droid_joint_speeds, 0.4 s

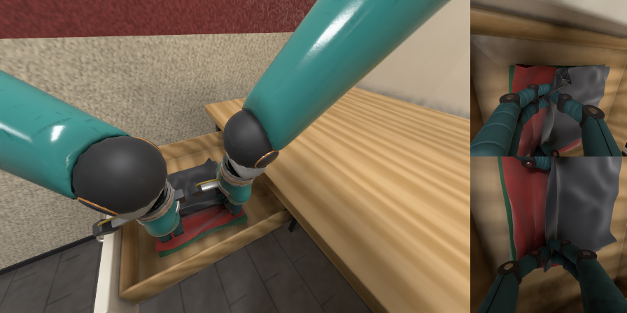R joints 101 12 -128 90 57 -29 95, 420 50 724, 27 21 -94, 81 48 34, 0, tips 0 -7 145, 12 7 148, -12 11 145. L joints 71 43 -102 115 40 -77 -46, 358 164 723, 30 19 -94, 80 49 35, 0, tips 0 9 143, 12 -4 144, -12 -4 145. Torso joints 486. Base. Head 5 40. Camera 193 7 1052, 76 7 -64, 9 -100 0

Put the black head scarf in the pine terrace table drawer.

[-0.02, 0.01, 0.00, 0.01, -0.04, -0.01, 0.02, 1.00, 0.000, 0.000, 0.000, 0.000, 0.000, 0.000, 0.000, 0.000, 0.000, -0.01, 0.01, 0.01, 0.00, 0.01, 0.03, -0.01, 1.00, 0.000, 0.000, 0.000, 0.000, 0.000, 0.000, 0.000, 0.000, 0.000, 0.000, 0.000, 0.000, 0.000, 0.00, 0.00]
